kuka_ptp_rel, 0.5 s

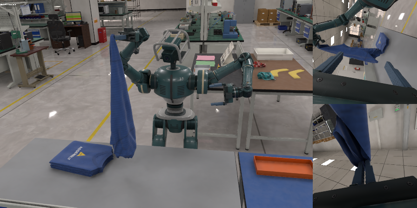R joints 130 18 -71 63 23 -88 49, 578 -220 1638, 87 -48 8, 48 87 1, 5. L joints 13 123 -31 115 25 76 155, 328 276 1239, 11 -99 -11, 0 11 -99, 110. Torso joints 445. Base. Camera 1876 243 1875, -89 -18 -41, -18 98 -4

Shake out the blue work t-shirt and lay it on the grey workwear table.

R: PTP_REL {A1 -1.41, A2 -3.19, A3 -3.60, A4 -5.68, A5 -5.24, A6 -1.61, A7 2.83}
R: GRIP(6.9)
L: PTP_REL {A1 0.02, A2 0.03, A3 0.01, A4 0.06, A5 0.01, A6 -0.04, A7 0.00}
